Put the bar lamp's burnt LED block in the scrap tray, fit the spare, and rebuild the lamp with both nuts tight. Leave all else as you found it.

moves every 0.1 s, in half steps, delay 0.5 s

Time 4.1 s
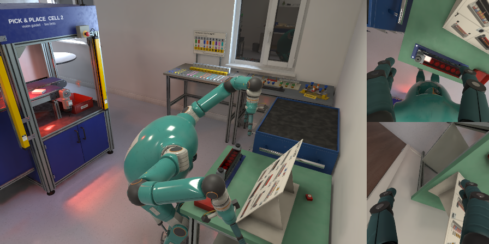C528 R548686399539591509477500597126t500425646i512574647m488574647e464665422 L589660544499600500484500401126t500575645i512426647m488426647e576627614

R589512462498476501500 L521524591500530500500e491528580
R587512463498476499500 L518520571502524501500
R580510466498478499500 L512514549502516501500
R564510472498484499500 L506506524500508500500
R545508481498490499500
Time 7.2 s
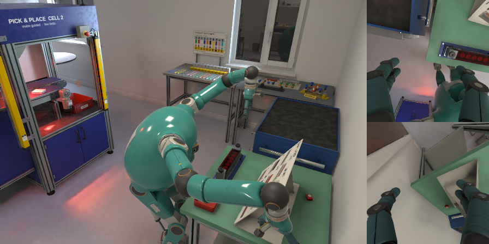C528 R576679387526595516453498588109t500436646i512562647m488562647e499646416 L593657585502600502473502404108t500563646i512438647m488438647e572630651

R433526534493522517500t500508500i500489500m500489500 L467526591502438494500t500491500i500509500m500509500
R448520525494516513500t500508500i500495500m500495500e464480517 L467524591500438494500t500491500i500505500m500505500
R465512515495510509500t500509500i500495500m500495500 L468524589500438492500t500491500i500503500m500503500
R481506507498506506500t500509500 L468526589500438492500t500492500
Rt500501500i500499500m500499500 L468526589498438491500t500494499i500508499m500508499
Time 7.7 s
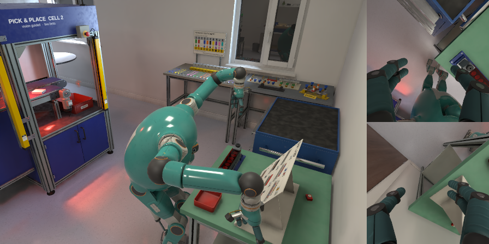C528 R554687397509599505475498597080t500447645i512544646m488544646e479634422 L584664609506600505530503405082t500554646i512455647m488455647e554635672

Rt500509499i500492499m500492499 L471524585498440491500t500498500i500501500m500501500e403530530
Rt500503500i500499500m500499500 L472522580498446491500t500499500i500499500m500499500
Rt500508499i500495499m500495499 L477518560500458494500
Rt500501500i500503500m500503500 L485512541499472496500e446502502
L492504521501486498500
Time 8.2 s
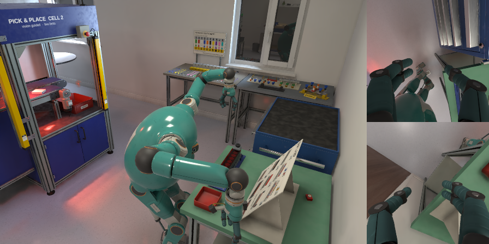C528 R544691401500600500486500599059t500460646i512535647m488535647e473631425 L576671633510599508578498438061t500541646i512462647m488462647e527642686

Rt500498501 L498500508
hold
L500500500500500500500
hold
B500501498
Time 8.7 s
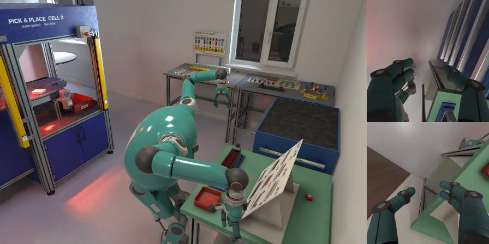C528 R544690401500600500486500599050t500466645i512532646m488532646e473631425 L570676650512599511596491473059t500539646i512463647m488463647e510646689

B499503494
B498506489
B497509485
B496511481
B495513477
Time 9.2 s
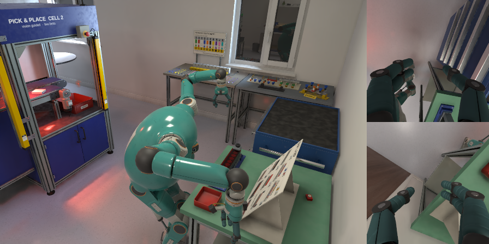C528 R544690401500600500486500599053t500464646i512534646m488534646e473631425 L570676650512599511596491474059t500539646i512463647m488463647e510646689

B494515472
B494518468
B493520464
B493522461
B492524458
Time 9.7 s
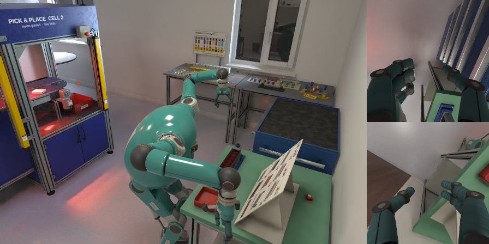C528 R535691403500600500491500600053t500464646i512534646m488534646e464631431 L574676650512599510595491469059t500539646i512463647m488463647e517646692

B491526454
B491528450
B491530447
B490532444
B489533442
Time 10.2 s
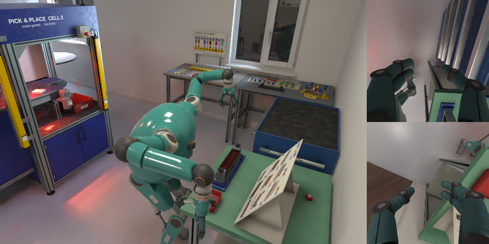C528 R513690408500600500505500600053t500464646i512534646m488534646e445631446 L584676648514599509590491457059t500539646i512463647m488463647e534646697

B489535439
B489536436
B489537434
B488538433
B488539431
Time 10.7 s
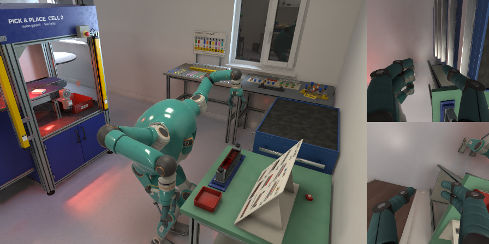C528 R481691421500600500524500597053t500464646i512534646m488534646e422631473 L598676642515599506579492440059t500539646i512463647m488463647e560646701

B488540430
B488541429
B487541428
B487541427
B488541428
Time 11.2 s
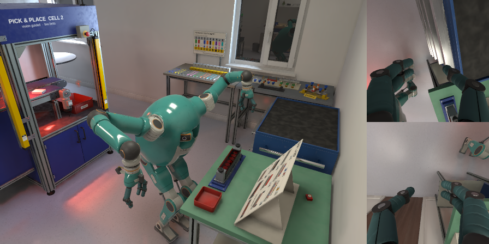C528 R447691446500600500547500588053t500464646i512534646m488534646e402631511 L614676632516599502562492422059t500539646i512463647m488463647e592646698

B488541428
B488541428
B488541428
B488540429
B488540430
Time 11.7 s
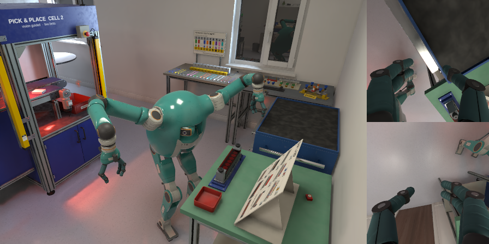C528 R417690483501600500569500572053t500464646i512534646m488534646e391631557 L628676617516599498539491408059t500539646i512463647m488463647e624646686

B488539432
B488538433
B488537434
B489536436
B489534439
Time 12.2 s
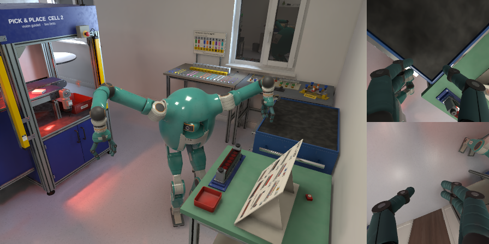C528 R398690525500600500586500551053t500464646i512534646m488534646e393631604 L638676598515599493513491401059t500539646i512463647m488463647e652646665

B490533443
B490531445
B490529448
B491528450
L498500499 B492526454
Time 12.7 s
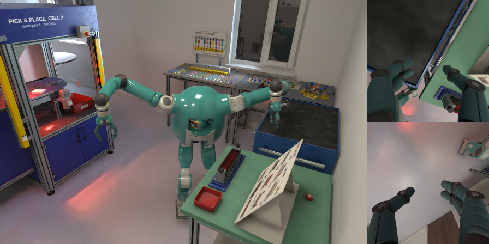C528 R392690568500600500596500528053t500464646i512534646m488534646e406631645 L642676579513599490488491401059t500539646i512463647m488463647e672646641

B492524458
B492522461
B493520465
B494517469
B495515472
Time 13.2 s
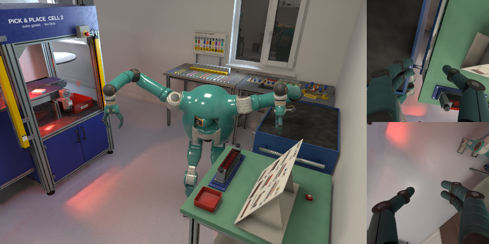C528 R394690602500600500600500509053t500464646i512534646m488534646e423631674 L641676563510599488469491405059t500539646i512463647m488463647e683646619

B496513476
B496511481
B497508486
B498506490
B499503494
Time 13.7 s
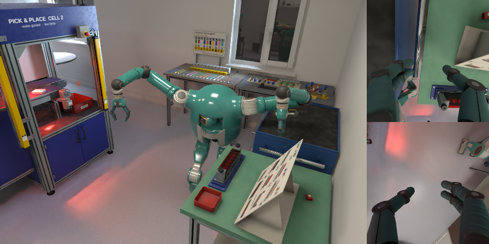C528 R400690625500600500600500495053t500464646i512534646m488534646e437631691 L639676553509599486456491410059t500539646i512463647m488463647e688646603

hold
hold
hold
hold
hold
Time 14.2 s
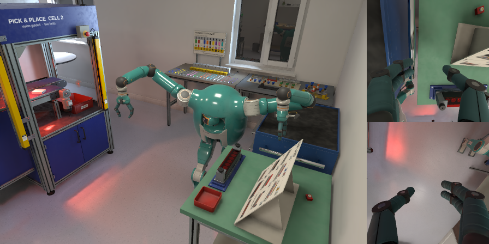C528 R403690634500600500599500489053t500464646i512534646m488534646e443631697 L638676549508599486451491413059t500539646i512463647m488463647e690646597

L516510486501496502500
L535522470505490505500
L554534454506484510500
L568542442505482512500
L575548435508480510500e502504507
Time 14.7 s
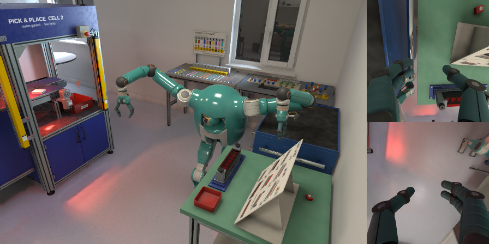C528 R403690634500600500599500489053t500464646i512534646m488534646e443631697 L638676548508599486451491413059t500539646i512463647m488463647e690646597

L578550434508478510500e499504489
L576550434508480510500e496500478
L575548431508480510500e492496467
L561548421508480508500
L541544412506482508500
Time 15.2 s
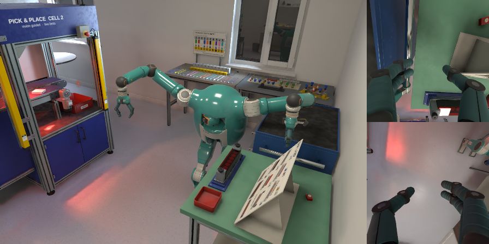C528 R403690634500600500599500489053t500464646i512534646m488534646e443631697 L650684538501600491463493408059t500539646i512463647m488463647e691646601

L514540402505488505500
L488532397503492503500
L465526399
L452520400
L448518403
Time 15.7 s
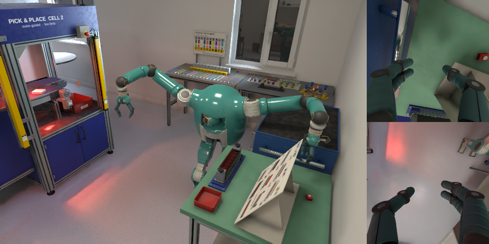C528 R403690634500600500599500489053t500464646i512534646m488534646e443631697 L668697518492600500481498402059t500539646i512463647m488463647e687645589

L450516410
L460514427
L470510448e447508452
L485504473
hold
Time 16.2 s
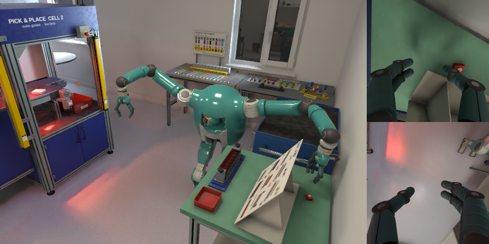C528 R403690634500600500599500489053t500464646i512534646m488534646e443631697 L662704492489599502486501401059t500539646i512463647m488463647e672647562

hold
hold
L499520489t500496500i500504500m500504500
L497540481t500488500i500512500m500512500
L498544485t500488500i500512500m500512500
